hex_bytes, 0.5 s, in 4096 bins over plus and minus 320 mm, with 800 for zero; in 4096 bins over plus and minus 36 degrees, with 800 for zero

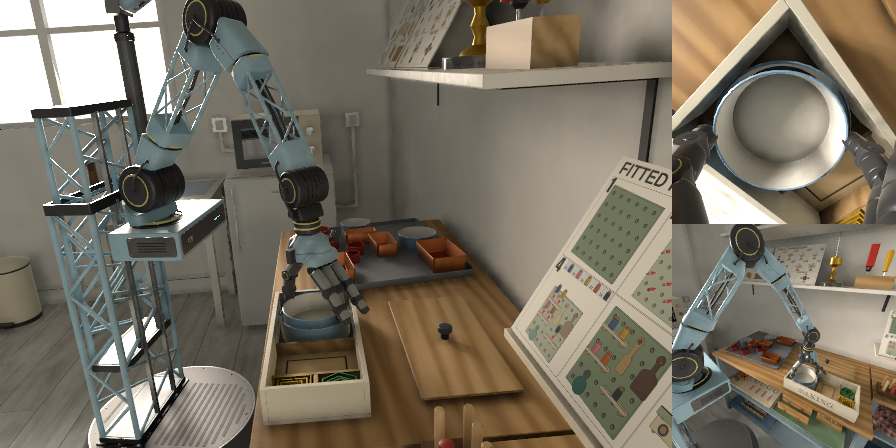R -82 523 1059, 1 100 0, 74 -1 -67, 138, tips 0 -85 175, 30 123 159, 0 77 178, -30 123 158. Camera 604, -2 30 95, 100 6 0

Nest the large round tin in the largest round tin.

8008008008008008000E18007E87FE8007F880B80085F7F6800800800
